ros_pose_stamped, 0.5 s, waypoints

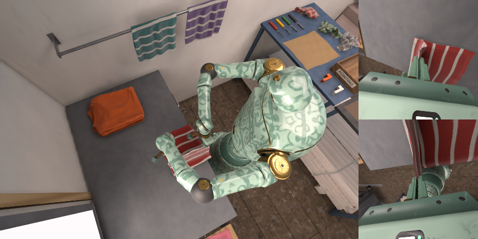R 311 121 955, -18 24 -95, 56 -77 -30, 3. L 489 245 961, -17 24 -95, 56 -77 -30, 3. Base. Camera 430 398 1996, 5 -36 -93, -99 -17 1
right_pose: {position: {x: 0.3113, y: 0.1211, z: 0.9545}, orientation: {x: -0.939, y: -0.307, z: 0.050, w: 0.145}}
right_gripper: {position: 0.0030}
left_pose: {position: {x: 0.4888, y: 0.2447, z: 0.9606}, orientation: {x: -0.941, y: -0.304, z: 0.045, w: 0.143}}
left_gripper: {position: 0.0027}
base: {forward: 0.0000, left: 0.0000, turn_left: 0.000}

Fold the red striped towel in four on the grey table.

right_pose: {position: {x: 0.3369, y: 0.0849, z: 0.9191}, orientation: {x: -0.944, y: -0.307, z: 0.039, w: 0.111}}
right_gripper: {position: 0.0010}
left_pose: {position: {x: 0.5135, y: 0.2086, z: 0.9236}, orientation: {x: -0.945, y: -0.306, z: 0.034, w: 0.110}}
left_gripper: {position: 0.0005}
base: {forward: 0.0001, left: 0.0001, turn_left: 0.000}
